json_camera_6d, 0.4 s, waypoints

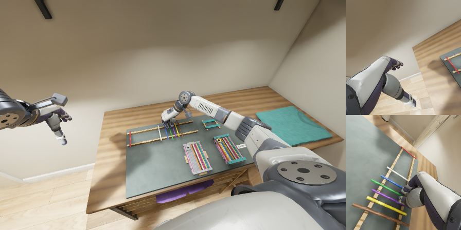R -25 72 761, 0 70 71, -98 13 -13, 0, tips 15 35 125, 17 52 126, 7 44 72, -9 41 64, -21 40 58. L -391 52 457, 0 70 71, 42 65 -64, 96, tips 15 12 123, 21 -106 124, 4 -106 125, -13 -107 122, -28 -104 102. Base. Camera 1430, 0 -70 -71
{"right": {"position": [-0.025, 0.072, 0.761], "rotation": [0.186, 0.697, -0.693, -0.983, 0.131, -0.132], "gripper": 0.000, "thumb": [0.015, 0.035, 0.125], "index": [0.017, 0.052, 0.126], "middle": [0.007, 0.044, 0.072], "ring": [-0.009, 0.041, 0.064], "little": [-0.021, 0.040, 0.058]}, "left": {"position": [-0.391, 0.052, 0.457], "rotation": [0.906, -0.302, 0.296, 0.423, 0.645, -0.636], "gripper": 0.096, "thumb": [0.015, 0.012, 0.123], "index": [0.021, -0.106, 0.124], "middle": [0.004, -0.106, 0.125], "ring": [-0.013, -0.107, 0.122], "little": [-0.028, -0.104, 0.102]}, "base": [0.000, 0.000, 0.000]}

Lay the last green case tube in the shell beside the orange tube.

{"right": {"position": [-0.021, 0.062, 0.745], "rotation": [0.186, 0.702, -0.688, -0.983, 0.138, -0.125], "gripper": 0.000, "thumb": [0.015, 0.039, 0.124], "index": [0.017, 0.049, 0.125], "middle": [0.007, 0.044, 0.072], "ring": [-0.010, 0.041, 0.064], "little": [-0.021, 0.040, 0.058]}, "left": {"position": [-0.391, 0.051, 0.457], "rotation": [0.906, -0.302, 0.296, 0.423, 0.645, -0.636], "gripper": 0.096, "thumb": [0.015, 0.012, 0.123], "index": [0.021, -0.106, 0.124], "middle": [0.004, -0.106, 0.125], "ring": [-0.013, -0.107, 0.122], "little": [-0.028, -0.104, 0.102]}, "base": [0.000, 0.000, 0.000]}
